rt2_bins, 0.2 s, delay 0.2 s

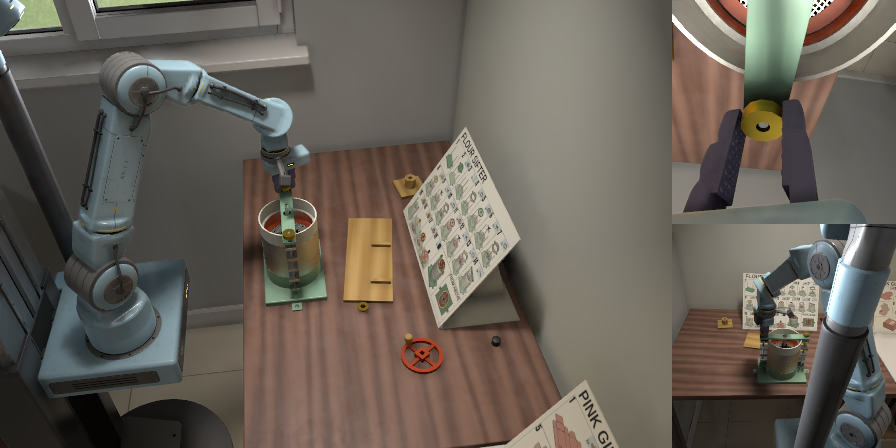R 439 247 219, 0 0 -100, -93 -38 0, 27. Camera 468 -950 1153, 6 74 -67, 99 -12 -4

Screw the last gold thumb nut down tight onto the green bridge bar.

0 129 132 128 128 128 44 255
